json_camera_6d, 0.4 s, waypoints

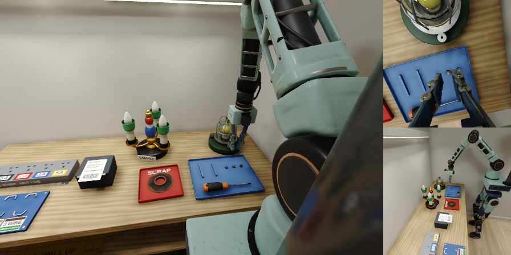R 196 77 788, -2 85 52, 99 -6 14, 22. Base. Camera 580, 2 -86 -51
{"arm": {"position": [0.196, 0.077, 0.788], "rotation": [-0.154, -0.515, 0.843, 0.988, -0.061, 0.144], "gripper": 0.022}, "base": [0.000, 0.000, 0.000]}

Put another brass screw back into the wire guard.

{"arm": {"position": [0.197, 0.150, 0.803], "rotation": [-0.153, -0.512, 0.845, 0.988, -0.060, 0.142], "gripper": 0.022}, "base": [0.000, 0.000, 0.000]}
